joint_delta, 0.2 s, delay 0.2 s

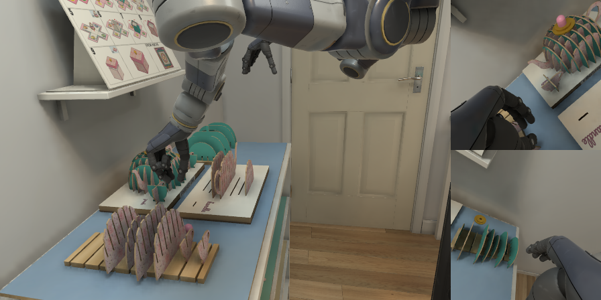R joints 50 70 -52 99 51 -97 27, 540 -269 316, 0 0 -100, 100 0 0, 96, tips 15 -12 123, 21 106 124, 4 106 125, -13 107 122, -28 104 102. L joints 67 95 -114 114 48 -53 80, 455 282 142, -6 -3 -100, -97 -23 6, 13, tips 14 -33 124, 24 -61 126, 6 -61 125, -10 -40 66, -21 -39 60. Torso joints 692. Base. Camera -56 787 436, 56 -77 -32, -82 -57 -6

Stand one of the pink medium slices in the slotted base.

R500501500499500500500500 L576533474403590630347499t500500500i500500500m500500500r500500500l500500500 T499 B500500500
